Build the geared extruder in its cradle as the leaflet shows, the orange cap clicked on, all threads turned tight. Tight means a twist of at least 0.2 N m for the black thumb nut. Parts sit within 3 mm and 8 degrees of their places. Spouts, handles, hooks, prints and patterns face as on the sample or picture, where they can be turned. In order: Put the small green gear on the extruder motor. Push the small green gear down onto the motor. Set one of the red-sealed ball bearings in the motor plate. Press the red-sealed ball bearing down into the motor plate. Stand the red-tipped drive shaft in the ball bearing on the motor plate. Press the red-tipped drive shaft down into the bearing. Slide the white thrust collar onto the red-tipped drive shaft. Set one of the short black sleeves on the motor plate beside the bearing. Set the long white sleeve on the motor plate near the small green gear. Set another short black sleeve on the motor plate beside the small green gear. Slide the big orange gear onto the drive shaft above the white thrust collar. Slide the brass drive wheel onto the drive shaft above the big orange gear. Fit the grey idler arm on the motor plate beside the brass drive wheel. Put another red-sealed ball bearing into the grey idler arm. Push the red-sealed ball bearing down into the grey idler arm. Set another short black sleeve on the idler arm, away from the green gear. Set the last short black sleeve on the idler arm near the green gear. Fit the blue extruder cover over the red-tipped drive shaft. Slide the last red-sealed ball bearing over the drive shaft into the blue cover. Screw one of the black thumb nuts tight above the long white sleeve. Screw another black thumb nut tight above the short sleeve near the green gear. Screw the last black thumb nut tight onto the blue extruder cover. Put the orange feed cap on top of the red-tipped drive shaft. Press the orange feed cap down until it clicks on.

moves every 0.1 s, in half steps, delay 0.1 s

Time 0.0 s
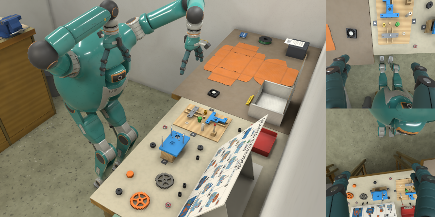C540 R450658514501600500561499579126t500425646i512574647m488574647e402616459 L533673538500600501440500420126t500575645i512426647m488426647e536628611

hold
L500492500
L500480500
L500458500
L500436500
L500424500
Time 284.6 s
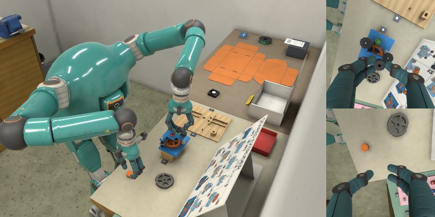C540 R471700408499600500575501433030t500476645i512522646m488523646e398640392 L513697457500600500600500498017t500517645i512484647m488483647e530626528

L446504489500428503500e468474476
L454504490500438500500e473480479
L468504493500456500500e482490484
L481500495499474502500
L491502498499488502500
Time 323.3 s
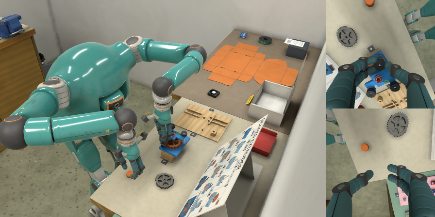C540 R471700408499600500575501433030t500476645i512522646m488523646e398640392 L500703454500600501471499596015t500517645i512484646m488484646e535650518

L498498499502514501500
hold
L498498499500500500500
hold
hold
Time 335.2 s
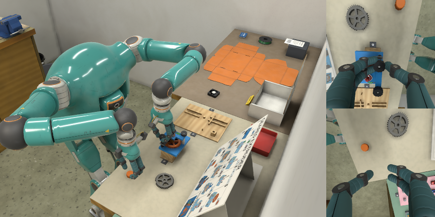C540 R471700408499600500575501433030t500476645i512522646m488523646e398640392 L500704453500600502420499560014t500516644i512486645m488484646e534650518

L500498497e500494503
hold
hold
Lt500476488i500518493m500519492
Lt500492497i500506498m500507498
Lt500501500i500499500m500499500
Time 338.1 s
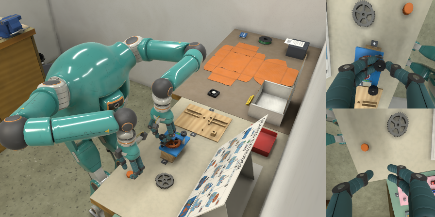C540 R471700408499600500575501433030t500476645i512522646m488523646e398640392 L499704453499600502407499537016t500517645i512485646m488483647e534648518

L500498500498520499500t500469482i500524489m500527487
L498498499500536500500
L498498499502546501500
L498498499500544500500m500528487
L498498499499528502500
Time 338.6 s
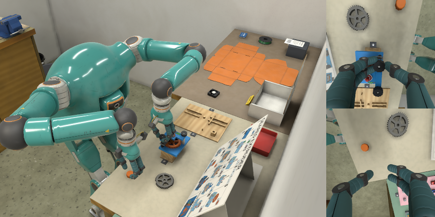C540 R471700408499600500575501433030t500476645i512522646m488523646e398640392 L500704453500600502420499560014t500515644i512485646m488484646e534649518

L498498499499512502500
hold
hold
L497498498500524500500
L497498498500544500500
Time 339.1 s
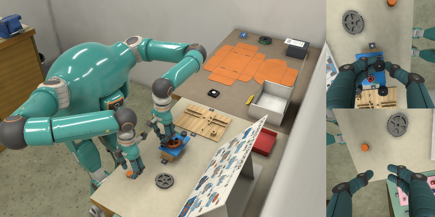C540 R471700408499600500575501433030t500476645i512522646m488523646e398640392 L500704453500600501426499567014t500516644i512485646m488484646e534650518

L497498498499534502500
L497498498499516502500
hold
hold
R499504504500486500500t500497500i500504500m500503500 Lt500476488i500519491m500520491
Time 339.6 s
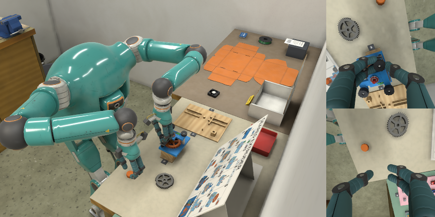C540 R471700408499600500575501433030t500476645i512522646m488523646e398640392 L500704454500600501440499580014t500516644i512485646m488485646e535650518

R498510509500470500500 Lt500492497i500507498m500507498
R496520515500450500500i500503500 Lt500501500i500499500m500499500
R494526521501434498500 L495496496t500502500i500498500m500498500
R493530525501424498500 L497484498t500502500i500497500m500496500
R495530526500422500500e507508498 L497468500500500500500t500503500i500496500m500497500
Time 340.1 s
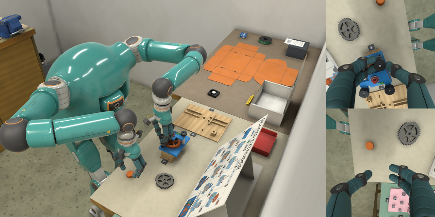C540 R470704412500600500595500469035t500473645i512526646m488526646e399643391 L499704453499600501441499581020t500519645i512483646m488482647e534650518

R497528528502420501500e511506499 L504446508t500505500i500495500m500496499
R495528526503422500500e507510498 L511432519500496500500t500504500m500496500
R493530525501422498500e507514498 L525442537500494500500
R495528526501420498500e508514496 L538468559500490500500m500499500e528482559
R495528526500420500500e510514497 L547492576500488500500i500499500e535490580
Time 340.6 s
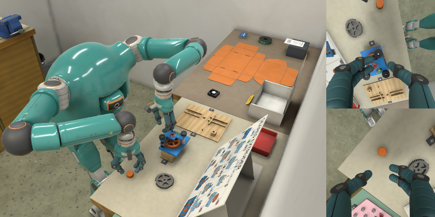C540 R469713419500600500591500542036t500473645i512526646m488526646e401646391 L503690459499600501439499579029t500524645i512478647m488477647e537643526

R497526528500422500500e514512498 L552508583500488500500
R496528525502428501500e511514496 L553522586502486501500
R495522519503438500500e508510499 L552520583500486500500
R496516515501456498500 L551520582501488498500
R498510509500472500500 L552522583501488498500
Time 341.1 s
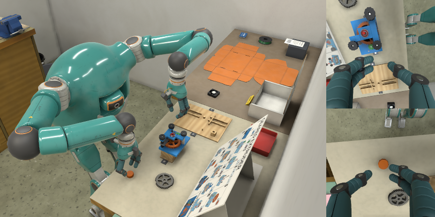C540 R468719425499600500547500588036t500473645i512526647m488526646e403648390 L517693481500600500429500571029t500524645i512477647m488477646e545645552

R499504504500486500500 L552522583500486500500
L551520582500486500500
L544516571500488500500
L536514558500492500500
L527510541503494500500e491496548
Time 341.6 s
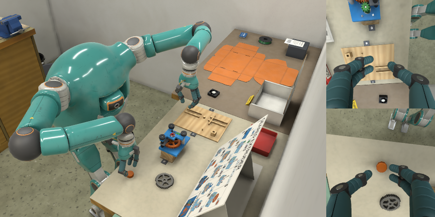C540 R468720426500600500539500592036t500473645i512526647m488526646e404649390 L529698502500600499421500562029t500524645i512477647m488477646e545648576

L516506525503496500500
L507502510
hold
hold
R502508501
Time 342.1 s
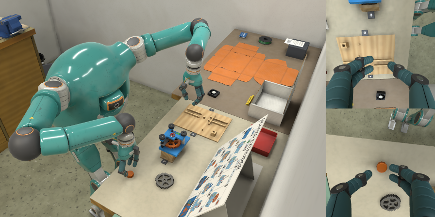C540 R468720426499600500539500592036t500473645i512526647m488526646e404649390 L532699507500600501420500560029t500524645i512477647m488477646e544647580

R502520501
R502530501
R502532501
R500526500
R500518500
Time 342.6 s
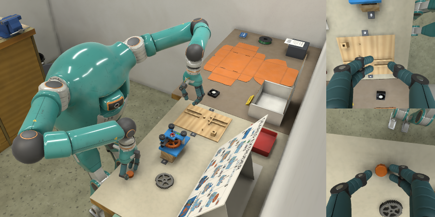C540 R468727426499600500539500592036t500473645i512526647m488526646e405652390 L532699507500600501420500560029t500524645i512477647m488477646e544647580

R499510502
hold
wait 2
Rt500504500i500496500m500496500
hold
Ri500496500
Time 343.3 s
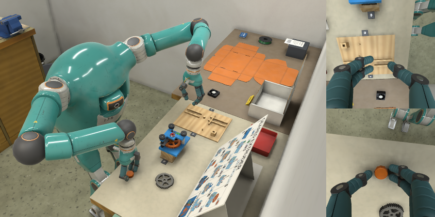C540 R468728426500600500539500592031t500476645i512524646m488523646e406653390 L532699507500600501420500560029t500524645i512477647m488477646e544647580

Rt500504500i500496500m500496500
Ri500496500
Rt500504500i500496500m500496500
Rt500504500i500496500
Rt500499500i500495500m500501500
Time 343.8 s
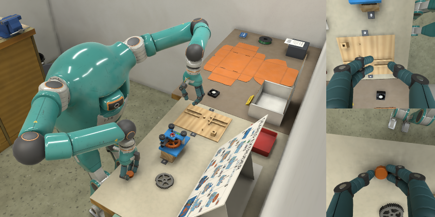C540 R468728426499600500539500592023t500479645i512519647m488520646e406653390 L532699507500600501420500560029t500524645i512477647m488477646e544647580

Rt500502500i500498500m500499500
Rt500507498i500496499m500495499
Rt500511496i500494497m500493498
Rt500508497i500495498m500495499
Rt500508498i500494498m500494499
Rm500494498
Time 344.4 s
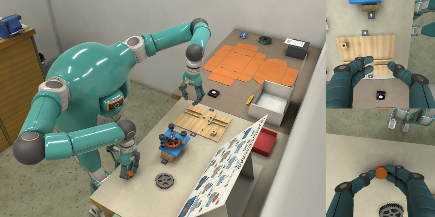C540 R468728426500600500539500592021t500481645i512518646m488519646e406653390 L532699507500600501420500560029t500524645i512477647m488477646e544647580

Rt500508498
Ri500493498m500493498
hold
R500496500
R500488500
R503472500498498499500
R504456501498496499500
R512440507500488500500
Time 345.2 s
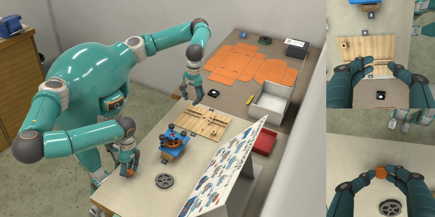C540 R469723427500600499538500593021t500480645i512518646m488518646e405650390 L532699507500600501420500560029t500524645i512477647m488477646e544647580

R527428518500474500500
R546428532500458500500e550472513
R563438543502442501500e575476520
R575446550502430501500e588482527
R580450554500424500500e593484533
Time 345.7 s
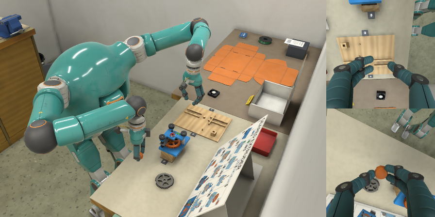C540 R482705436499600500494500600020t500481645i512517646m488518646e420644395 L532700507500600501420499560029t500524645i512477647m488477646e544647580

R580450556500422500500e590486541 L500500500
R580452556500422500500e588488547
R579456555501424498500t500509496e582492550
R576462553501428498500t500510496m500493498e576494553
R566480545501436498500i500494498m500492498e562500547
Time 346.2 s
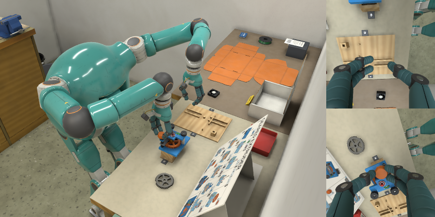C540 R503692451499600500431499572019t500482645i512516646m488518646e443641408 L532700507500600501420499560029t500524645i512477647m488477646e544647580

R549508535500452497500t500510496i500493498m500491497
R531526521500468497500
R514532508500486500500
R503520502500496500500
R500510500
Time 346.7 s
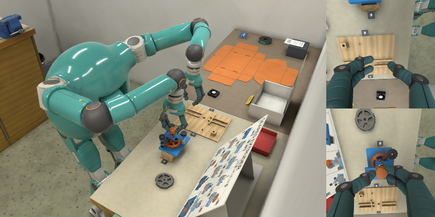C540 R511697456499600500415500552019t500482645i512516646m488518646e450644413 L532700507500600501420500560029t500524645i512477647m488477646e544647580

hold
hold
R498504499501500498500
R497506500
R497508500501502498500
R500508500
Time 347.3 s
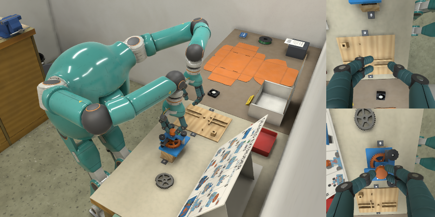C540 R510698456501600500415500552019t500482645i512516646m488518646e450645412 L532700507500600501420500560029t500524645i512477647m488477646e544647580

R500508500
R502508501
hold
R500502500
hold
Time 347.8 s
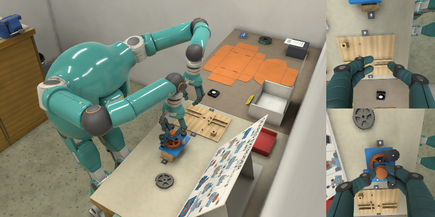C540 R511700456501600500415500553018t500482645i512516646m488518646e450646412 L532700507500600501420500560029t500524645i512477647m488477646e544647580

hold
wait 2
R500502500
R500506500
hold
hold
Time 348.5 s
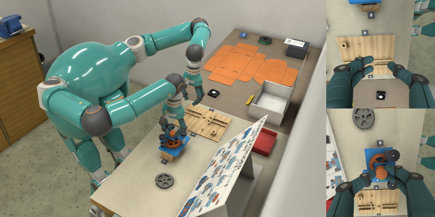C540 R510700456501600500415501553018t500482645i512516646m488518646e450646411 L532699507500600501420500560029t500524645i512477647m488477646e544647580

Rt500508497i500495498m500493497
Rt500503499i500498499m500498499
Rt500499500i500501500m500501500
Rt500498500i500502500m500502500
Rt500497500i500503500m500503500
Rt500496500i500505500m500504500
R500500500t500495500i500507500m500505500
hold
Rm500502500
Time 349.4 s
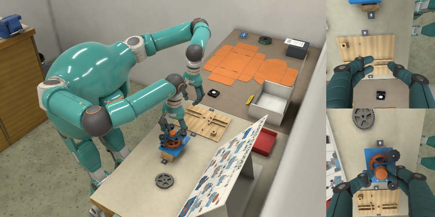C540 R510701456501600500415500553031t500476645i512523646m488524646e450647411 L532700507500600501420500560029t500524645i512477647m488477646e544647580

hold
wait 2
R500498500
R500488500
R499480502
R490480507
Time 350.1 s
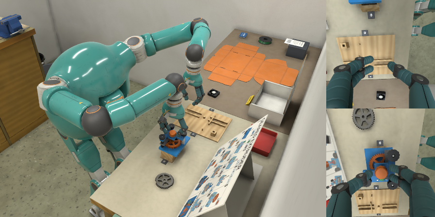C540 R510699456501600500415501553034t500474645i512525646m488525646e450646412 L532700507500600501420500560029t500524645i512477647m488477646e544647580

R480486513
R475496516
R475504516
R484512511
R495514504
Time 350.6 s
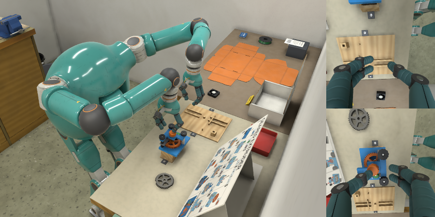C540 R505697460501600500415501553034t500474645i512525646m488525646e448645410 L532700507500600501420500560029t500524645i512477647m488477646e544647580

R500516500
R500522500t500499501e500506497
R497528500e501506498
R497532500
Rt500497502
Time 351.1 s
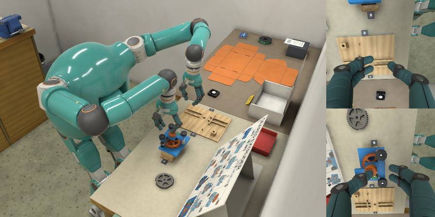C540 R505699460503600499415503553032t500476644i512525646m488525646e448644410 L532700507500600501420500560029t500524645i512477647m488477646e544647580

Rt500496503
hold
Rt500495504
hold
Rt500494504
R497528500t500493504i500501501m500501501
